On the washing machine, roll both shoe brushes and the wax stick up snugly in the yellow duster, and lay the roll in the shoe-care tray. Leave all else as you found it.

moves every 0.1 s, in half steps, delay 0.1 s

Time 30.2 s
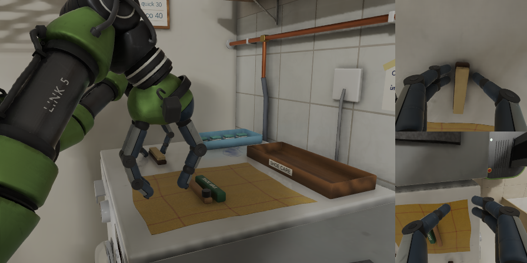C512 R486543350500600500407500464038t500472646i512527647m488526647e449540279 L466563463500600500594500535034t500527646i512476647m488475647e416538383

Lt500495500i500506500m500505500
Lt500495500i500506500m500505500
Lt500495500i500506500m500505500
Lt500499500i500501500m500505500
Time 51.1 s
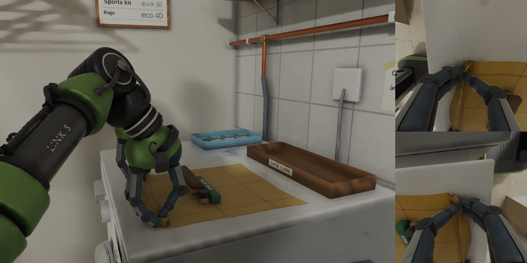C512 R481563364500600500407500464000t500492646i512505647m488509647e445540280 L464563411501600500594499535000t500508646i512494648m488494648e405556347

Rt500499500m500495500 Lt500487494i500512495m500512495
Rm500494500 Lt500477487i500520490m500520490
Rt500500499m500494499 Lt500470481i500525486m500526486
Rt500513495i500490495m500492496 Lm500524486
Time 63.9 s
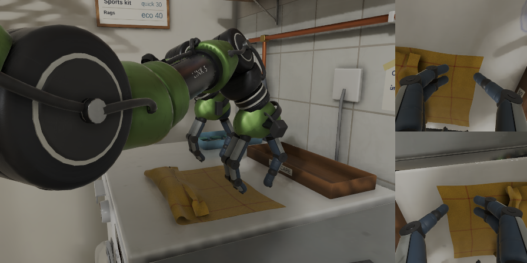C512 R527559381497600498406496465044t500469645i512530646m488530647e471507300 L510559428497600498594504535044t500531645i512470646m488470646e436537369

R506540501 L508542502
R499522497
hold
hold
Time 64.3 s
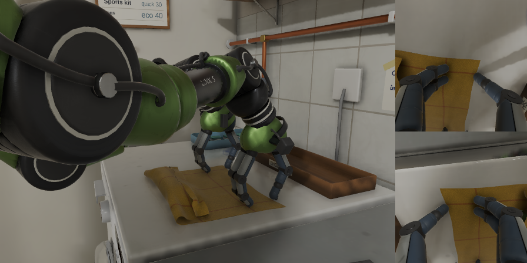C512 R528563382497600499406497465044t500469645i512530646m488530647e472506300 L511563428498600499594503535044t500531645i512470646m488470646e436538368

hold
R494482495t500500501 L495480496
R487460496 L489458490t500500501
R462440495 L472438475
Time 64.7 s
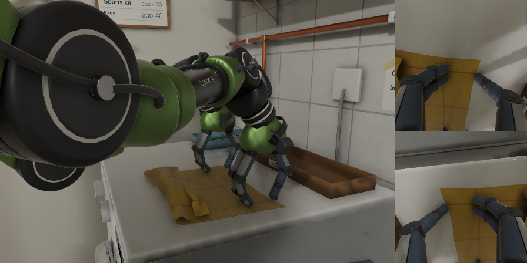C512 R528562382497600499406497465044t500469646i512530646m488530647e471507300 L510562428498600499594503535044t500531645i512470646m488470646e436538368

R436434495501500498500 L450434456501500498500
R409440495502500496500 L430440439502500496500
R393452496503500495500 L419450429502500496500
R387468494 L413468428502500496500
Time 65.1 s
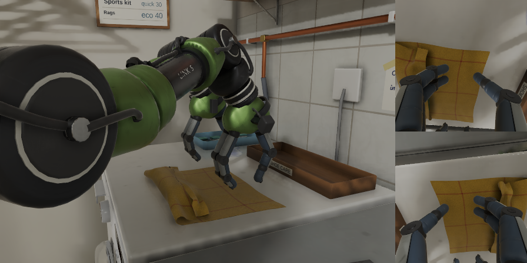C512 R516552382499600500406499465044t500469646i512530646m488530647e465514298 L501552420500600500594500535044t500531646i512470646m488470646e431542364

R391482491 L415484432
R408492488 L424494442
R425498490 L438498454
R453500492 L461498470
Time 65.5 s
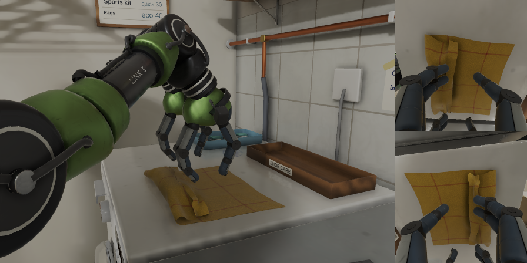C512 R500550381500600501406500465044t500469646i512530646m488530647e456521296 L489550411501600501594499535044t500531646i512470646m488470646e423548358

R476500495 L479500483
hold
hold
hold
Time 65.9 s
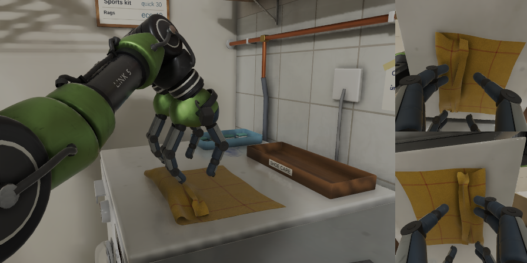C512 R497550380500600500406500465044t500469646i512530646m488530647e455522296 L487550409500600500594500535044t500531646i512470646m488470646e421549356

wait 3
L499496497
hold
hold
R501506494 L501504498
R503514490 L504510500
R504522491 L506516501
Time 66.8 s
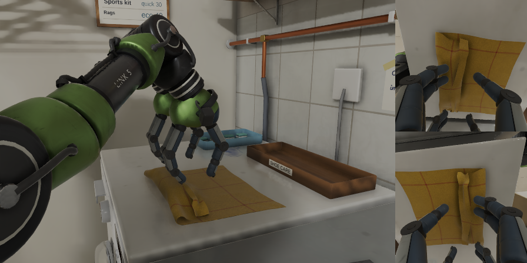C512 R498551380500600500406500465044t500469646i512530646m488530647e455523296 L487551409500600500594500535044t500531646i512470646m488470646e421549356

R506526496 L506518501
R507524499 L510518503
R511522501 L514516503
R514516503 L520516505
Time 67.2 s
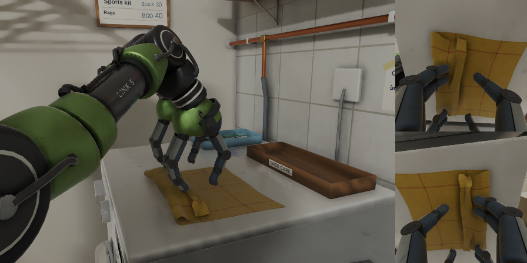C512 R499555380500600500406500465044t500469646i512530646m488530647e455524295 L488554410500600500594500535044t500531646i512470646m488470646e421550356

R518514504 L522518506
R523510507 L523520507
R525508508 L523522507
R527508509 L522520506
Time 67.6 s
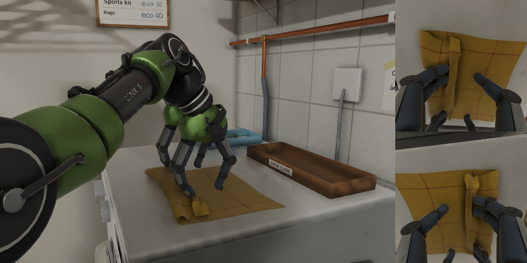C512 R502558381500600500406500465044t500469646i512530646m488530647e457522296 L492557411500600500594500535044t500531646i512470646m488470646e422549356

R528510507 L522520506
R526516506 L522520506
R524520505 L523518507
R525520508 L525514508
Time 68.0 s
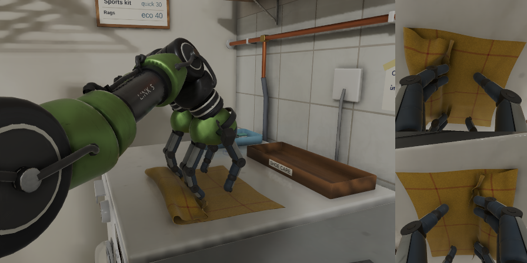C512 R507560383500600500406500465044t500469646i512530646m488530647e459519297 L496561412500600500594500535044t500531646i512470646m488470646e423549356

R527516509 L528508507
R530510508 L530502508
R531500509 L530496508
R533488510 L531486509
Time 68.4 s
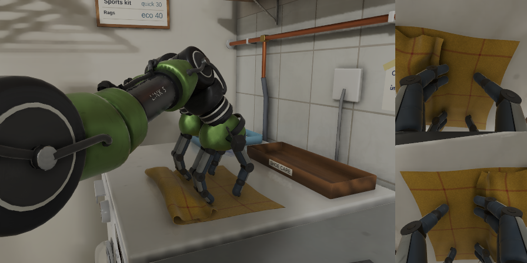C512 R512563384500600500406500465044t500469646i512530646m488530647e462516299 L501562414500600500594500535044t500531646i512470646m488470646e426547358

R533476510 L533476514
R544466501500500500500 L533466527499500502500
R554464491499500502500 L532464543498500504500
R561470481498500504500 L532468553498500504500
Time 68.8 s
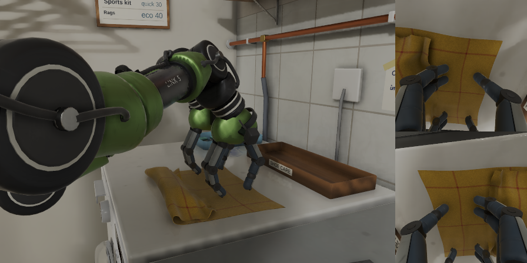C512 R518559385499600500406499465044t500469646i512530646m488530647e466509301 L506558418499600500594501535044t500531646i512470646m488470646e432543362

R558480477497500505500 L527478553498500504500
R541488480 L519488538
hold
R506496492 L502496505
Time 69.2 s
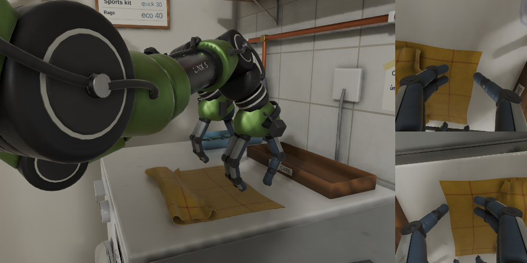C512 R526556383497600498406496465044t500469646i512530646m488530647e471505301 L510556425497600498594503535044t500531646i512470646m488470646e437537368

hold
hold
R499498497
hold
hold
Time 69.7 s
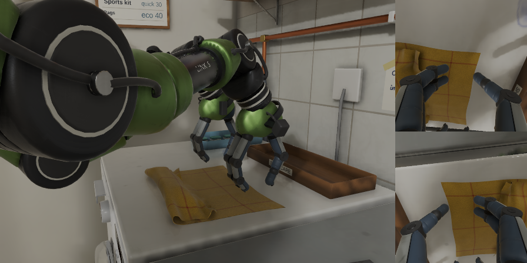C512 R526556383497600498406496465044t500469646i512530646m488530647e471505301 L510556426498600499594503535044t500531646i512470646m488470646e437537368

R508516493 L503516508
R516532490 L508534515
R518544491 L508544515
R512542495 L506542510
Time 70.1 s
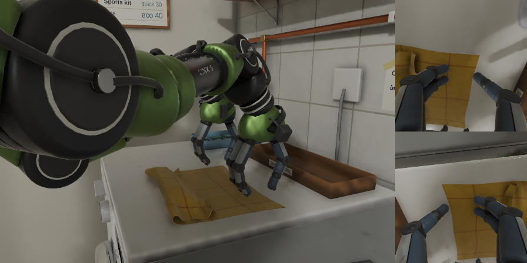C512 R528560382497600498406496465044t500469646i512530646m488530647e472505301 L511560428497600499594503535044t500531646i512470646m488470646e437537369

R504528495 L501528503
L498514499
R496506494
Rt500499500
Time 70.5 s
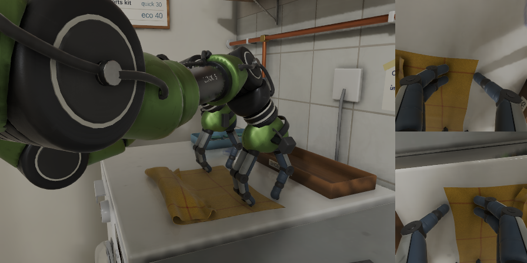C512 R529563382497600499406497465044t500469646i512530646m488530647e473504301 L511563428498600499594502535044t500531646i512470646m488470646e436538368

Lt500500499
hold
Rt500505500i500495500m500495500 Lt500495499i500505500m500504500
Lt500496500
Rt500505500i500495500m500495500 Lm500504500
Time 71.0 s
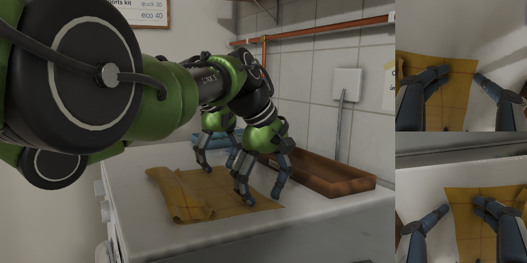C512 R529563382498600499406498465039t500471646i512527646m488527647e472504301 L512564428498600499594502535039t500529645i512473646m488472646e436538368

Rt500505500i500495500m500495500 Lt500496500i500504500m500504500
Rt500505500i500495500m500495500 Li500504500m500504500
Rt500505500i500495500m500495500 Lt500496500i500504500m500504500
Rt500505500i500495500m500495500 Lt500496500i500504500m500504500
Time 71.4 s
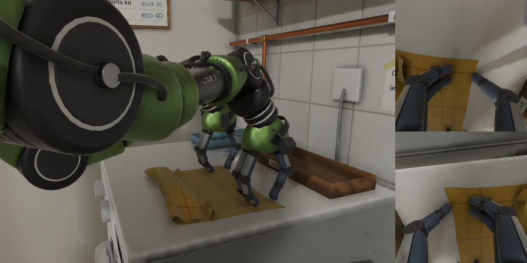C512 R529563382498600499406498465029t500475646i512522646m488521647e472504301 L512564428498600499594502535031t500526645i512478646m488477646e436538368

Rt500505500i500495500m500495500 Lt500496500i500504500m500504500
Rt500505500i500495500m500495500 Lt500496500i500504500m500504500
Rt500505500i500495500m500495500 Lt500496500i500504500m500504500
Rt500505500i500495500m500495500 Lt500496500i500504500m500504500
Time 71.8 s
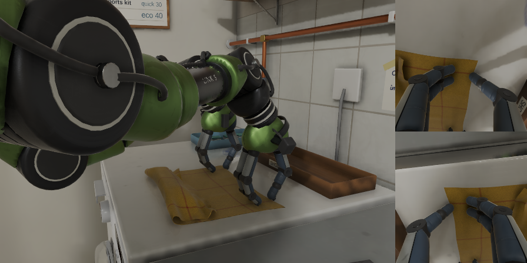C512 R529563382498600499406498465019t500479646i512516646m488515647e472504301 L511564428498600499594502535023t500522645i512482646m488482646e436538368

Rt500505500i500495500m500495500 Lt500496500i500504500m500504500
Rt500505500i500495500m500495500 Lt500496500i500504500m500504500
Rt500505500i500495500m500495500 Lt500496500i500504500m500504500
Rt500505500i500495500m500495500 Lt500496500i500504500m500504500
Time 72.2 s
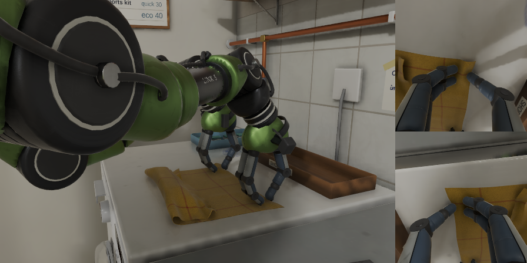C512 R529563382498600499406497465009t500484646i512510647m488510647e472504301 L511564428498600499594502535014t500518645i512487646m488486646e436538368

Rt500505500i500495500m500495500 Lt500496500i500504500m500504500
Rt500505500i500495500m500495500 Lt500496500i500504500m500504500
Rt500505500i500495500m500495500 Lt500496500i500505500m500504500
Rt500505500i500495500m500495500 Lt500496500i500505500m500504500
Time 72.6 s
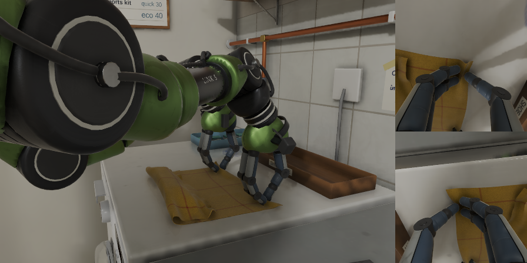C512 R529563382498600499406497465000t500489646i512504647m488504647e472504301 L511564428498600499594502535005t500513645i512491646m488491646e436538368

Rt500505500i500496500 Lt500496500i500505500m500504500
Rt500506500 Lt500496500i500505500m500505500
Rt500506499 Lt500496500i500505500m500505500
Rt500507499 Lt500496500i500505500m500505500
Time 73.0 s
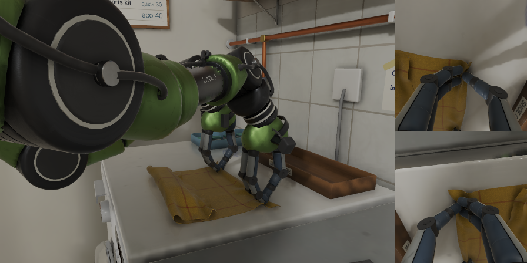C512 R529563382497600499406497465000t500492647i512502647m488503648e473504301 L511563428498600499594503535000t500510646i512496647m488495647e436538368

Rt500512494i500490495m500489495 Lt500495500m500505500
Rt500522487i500482490m500481490 Lt500493497i500506497m500506497
Rt500530480i500476486m500475485 Lt500481490i500515492m500516492
Rt500527482 Lt500472483i500523487m500523487
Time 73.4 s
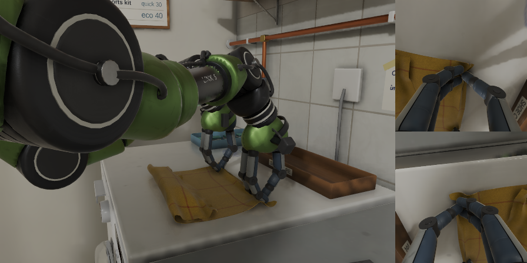C512 R529563382497600499406497465000t500496644i512499646m488501647e473504301 L511563428498600499594503535000t500509646i512497647m488497647e436538368

Lt500471481i500525486m500524486
R495498493 L495494497t500471482
R489484490 L491480496m500522487
R485470490500500500500 L486468493i500523487
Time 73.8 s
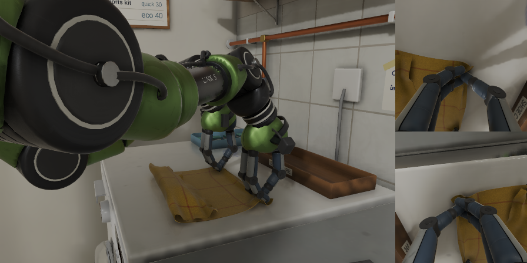C512 R529563382497600499406497465000t500499643i512497645m488499646e472505300 L511563428497600499594503535000t500508645i512499646m488499646e436538368

R482460491 L482458491
R484462492t500521486m500481488 L485462490
R487476494
L495488496
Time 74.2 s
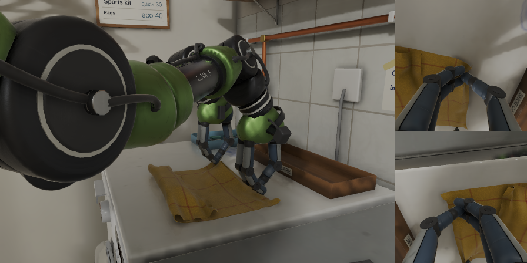C512 R526558381497600499406497465000t500500642i512496645m488498645e471508299 L509557427498600499594502535000t500507645i512499646m488499646e436538368

Rt500495503i500508502m500506501
hold
Rm500505501
Rt500500501i500501500m500499499
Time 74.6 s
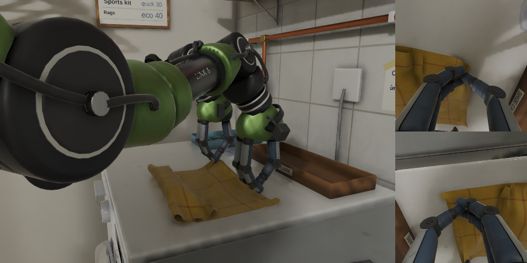C512 R526557381497600499406497465000t500499643i512501646m488503646e471508299 L509557427498600499594503535000t500507645i512499646m488499646e436538368

Rt500500499
Rt500496501i500502501m500501500
Rt500494501i500504501m500502500
Rt500495501
Rt500496501i500504501m500501500
hold
Rt500490502i500510502m500508501
Rt500476503i500522503m500521502
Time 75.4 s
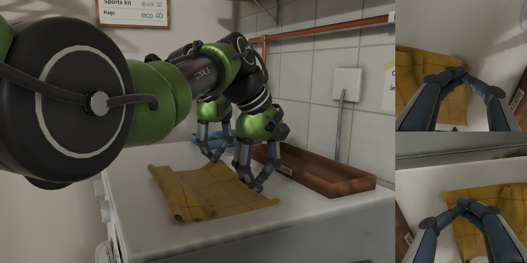C512 R526557381497600499406497465000t500498642i512501645m488503645e471508299 L509557427498600499594503535000t500507645i512499646m488499646e436538368

Rt500471503i500528503m500530502
Rt500473501i500527501m500526501
Rm500515500
Rt500493500m500506499
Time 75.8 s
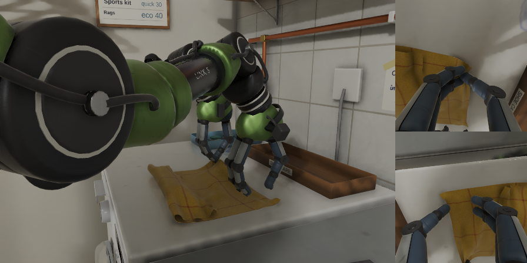C512 R526557381497600499406497465049t500466645i512532648m488533648e471508299 L509557427498600499594503535000t500507645i512499646m488499646e436538368

Ri500503499
hold
R503510499501500498500t500501500
R505524503i500499500m500499500
R505534503502500496500
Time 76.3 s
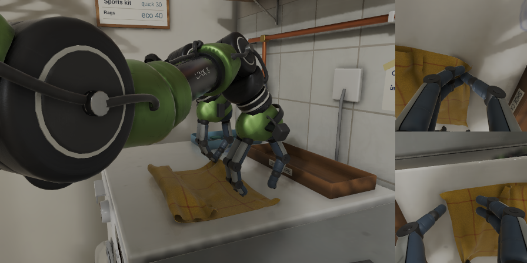C512 R526558382497600499406497465053t500465645i512534647m488534647e471508299 L509557427498600499594503535000t500507645i512499646m488499646e436538368

R504536500
R501526498
hold
hold
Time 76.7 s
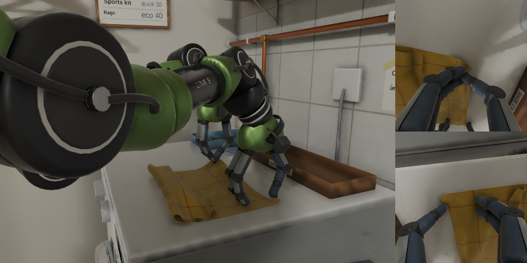C512 R527564382499600499406498465051t500465645i512533647m488533647e471508300 L509557427498600499594503535000t500507645i512499646m488499646e436538368

Rt500501501
hold
hold
hold
hold
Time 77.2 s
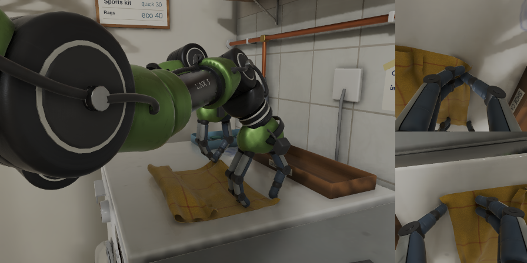C512 R528564382499600500406499465050t500466646i512533647m488533647e471508300 L509557427498600499594503535000t500507645i512499646m488499646e436538368

Rt500505500i500495500m500495500
hold
Rt500505500i500495500m500495500
Rt500506500i500495500m500495500
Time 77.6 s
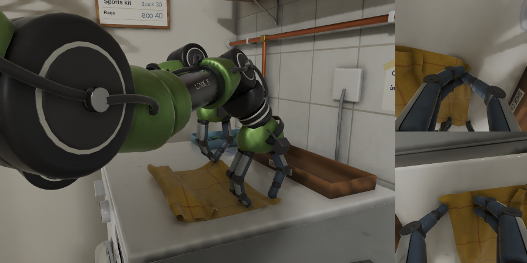C512 R528563382499600500406499465044t500469646i512529647m488529647e471508300 L509557427498600499594503535000t500507645i512499646m488499646e436538368

Ri500495500m500495500
Rt500506500i500495500m500495500
Rt500506500i500495500m500495500
Rt500506500i500495500m500495500
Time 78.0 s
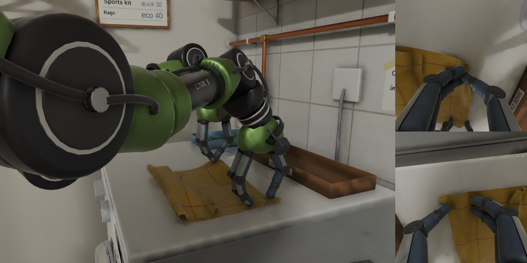C512 R528563382499600500406499465033t500474646i512524647m488524647e471508300 L509557427498600499594503535000t500507645i512499646m488499646e436538368

Rt500506500i500495500m500495500
Rt500506500i500495500m500495500
Rt500506500i500495500m500495500
Rt500506500i500495500m500495500
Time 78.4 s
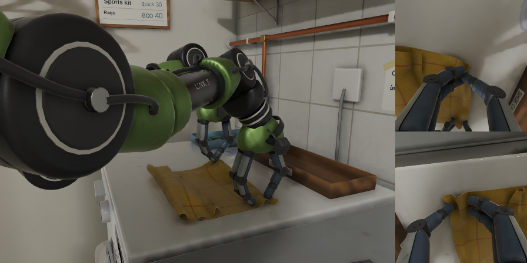C512 R528563382499600500406499465022t500479646i512519647m488518647e471508300 L509557427498600499594503535000t500507645i512499646m488499646e436538368

Rt500506500i500494500m500495500
Rt500506500i500494500m500495500
Rt500506500i500494500m500494500
Rt500506500i500494500m500494500
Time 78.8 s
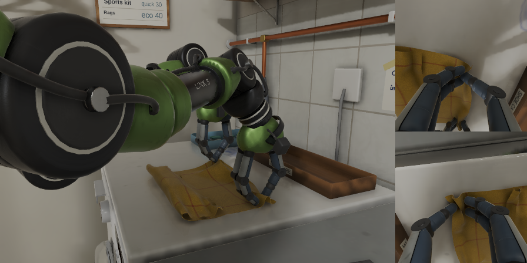C512 R528563382499600500406499465009t500486646i512513647m488512647e471508300 L509557427498600499594503535000t500507645i512499646m488499646e436538368

Rt500507500i500494500m500494500
Rt500507500i500494500m500494500
Rt500507499i500494499m500494499
Rt500507499i500494499m500494499
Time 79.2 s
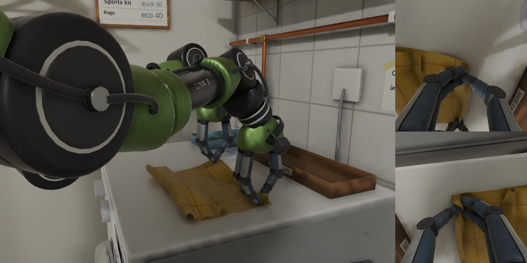C512 R528563382499600500406499465000t500492646i512506647m488506647e471508300 L509557427498600499594503535000t500507645i512499646m488499646e436538368

Rt500507499i500494499m500494499
Rt500512494i500491496m500490496
Rt500523486i500482490m500481490
Rt500531479i500475486m500474485
hold
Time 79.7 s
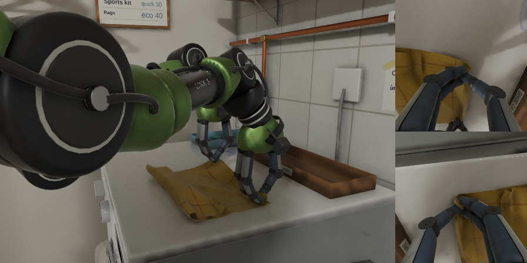C512 R527563382499600500406499465000t500494646i512504647m488505647e471508300 L509557427498600499594503535000t500507645i512499646m488499646e436538368

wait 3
R487482491 L484480492
R476460486 L469460485502500496500
R462436481501500498500 L451444478
R453424477 L438440472503500495500
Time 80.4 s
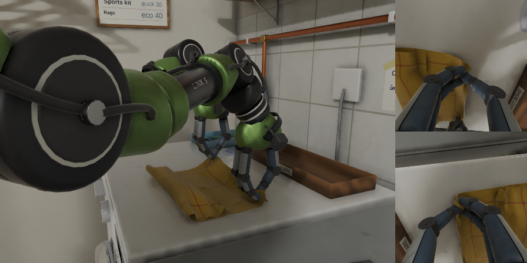C512 R525559381499600500406499465000t500494646i512504647m488505647e469511298 L505553426499600499594501535000t500507645i512499646m488499646e434539368

R440428473 L428444469
R430440470 L422454468
R420458467 L418466467
R414472467 L417478466
